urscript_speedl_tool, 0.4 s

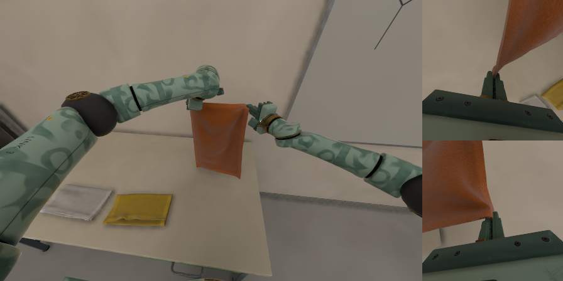R 163 277 544, -37 3 93, 1 -100 3, 3. L -94 263 569, -39 61 69, -9 72 -69, 3. Base. Head 7 40. Camera 1573, 0 64 77, 100 0 0

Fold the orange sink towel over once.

speedl(in_tool([0.000, 0.002, 0.000, 0.00, 0.00, 0.00]), a=5) # right
rq_move(252) # right
speedl(in_tool([0.000, -0.003, -0.001, 0.00, 0.00, 0.00]), a=5) # left
rq_move(252) # left
set_base([0.000, 0.000, 0.000])
set_head([0.00, 0.00])
